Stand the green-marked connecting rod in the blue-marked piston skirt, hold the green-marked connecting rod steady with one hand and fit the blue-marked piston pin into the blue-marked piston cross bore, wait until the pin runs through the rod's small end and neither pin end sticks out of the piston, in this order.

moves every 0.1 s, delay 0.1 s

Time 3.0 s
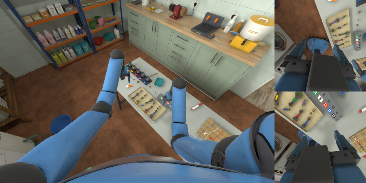C555 R560685351500600500599500511094e554650274 L472659381500600500599500511094e457622305

hold
B501501498
B503505494
L500500500 B506510488
B509514481
B512518475
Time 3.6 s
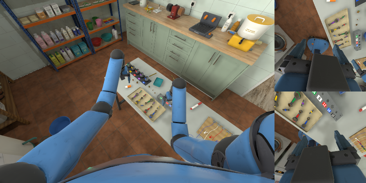C555 R560685351500600500599500511094e553650275 L471659381500600500599500511094e457622305

B516523469
B519527463
B521531458
B523534453
B526538448
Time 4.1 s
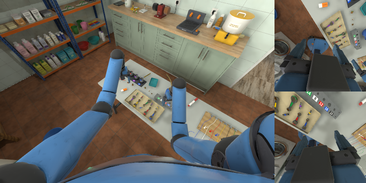C555 R560685351500600500599500511094e555650275 L472659381500600500599500511094e458622304

B529541444
B531543440
R499500501 B533545437
B534548433
B536549431
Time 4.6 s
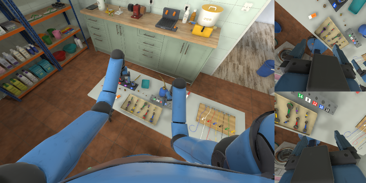C555 R560685351500600500599500511094e556650275 L472659381500600500599500511094e458622303

B537550429
B537551429
B537552428
B538552427
B538551428
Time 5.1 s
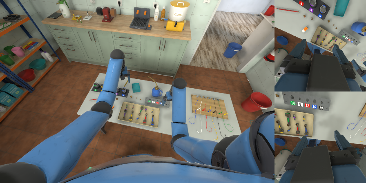C555 R560685351500600500599500511094e556650275 L472659381500600500599500511094e458622303

B537551429
B536550430
B535548432
B534547434
B532545438
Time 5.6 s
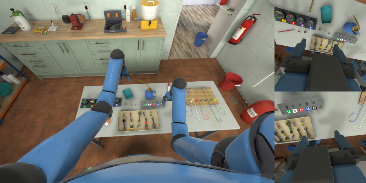C555 R560685351500600500599500511094e556650275 L472659381500600500599500511094e459622303

B530542442
B528539446
B525536450
B522533455
B520529460
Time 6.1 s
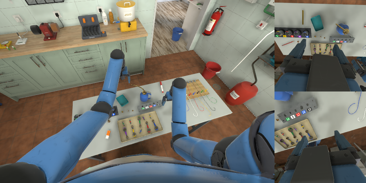C555 R561685351500600500599500511094e556650274 L472660381500600500599500511094e459622303

B517525465
B514521471
B511517477
B508512484
B504508490
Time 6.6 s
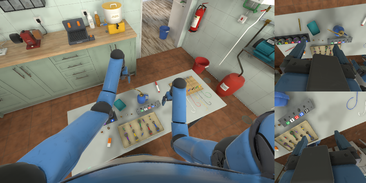C555 R561685351500600500599500511094e555650274 L472660381500600500599500511094e458622304

hold
hold
hold
hold
hold
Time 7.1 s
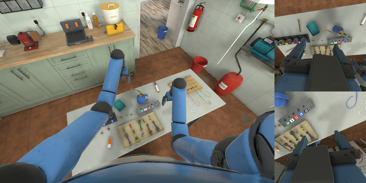C555 R560685351500600500599500511094e554650275 L472659381500600500599500511094e457622306

hold
hold
R500505500e500505500 L500505499e500505500
R500513499e500513500 L500512499e500513500
R500518499e500519500 L501518499e500519500
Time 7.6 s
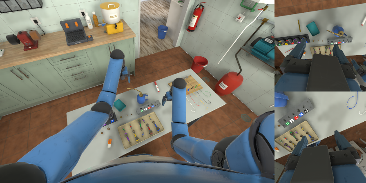C555 R560685351500600500599500511094e554649275 L472660381500600500599500511094e458622305

R500518500e500520500 L500518501e500520501
R500514501e500515501 L500514501e500515501
hold
hold
hold
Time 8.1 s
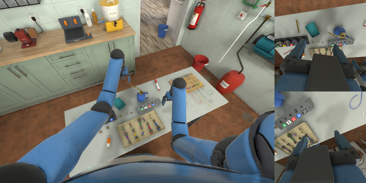C555 R560685351500600500599500511094e554650274 L472659381500600500599500511094e457622305

hold
hold
R494503500499500501495 L494503497501498499489
R487506501497501501483 L485507494502496499460
R475509501495501501500 L473512489504492498460
